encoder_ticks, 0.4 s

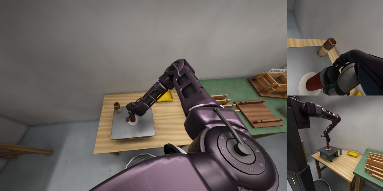R joints 82 31 -135 111 13 -54 112, 440 -84 306, -1 0 -100, 98 21 -1, 50, tips 12 8 104, 18 71 105, 3 71 105, -11 71 103, -23 73 92. Torso joints 916. Base. Head -25 53. Camera 118 -34 929, 54 -25 -80, -42 -91 0
2979,2399,512,3310,2194,1432,3327,50,12,8,104,18,71,105,3,71,105,-11,71,103,-23,73,92,916,0,0,2048,1765,2654

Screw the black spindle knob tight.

3047,2427,432,3163,2025,1995,3008,50,12,7,105,18,70,105,4,72,105,-11,71,103,-24,73,91,916,0,0,2048,1766,2653
